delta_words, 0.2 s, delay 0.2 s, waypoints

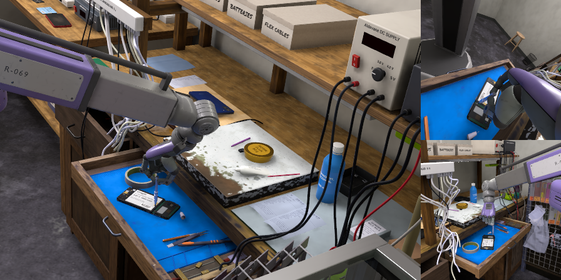R -49 845 1280, 4 99 -13, -89 10 45, 0, tips 18 39 103, 19 55 103, 7 32 70, -8 29 64, -17 31 57. Camera 934, 5 48 88, 99 -10 0

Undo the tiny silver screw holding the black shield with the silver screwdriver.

R right 1 down 2 near 1 ccw 6t502518487i503486490m500500500r499501499l501500501
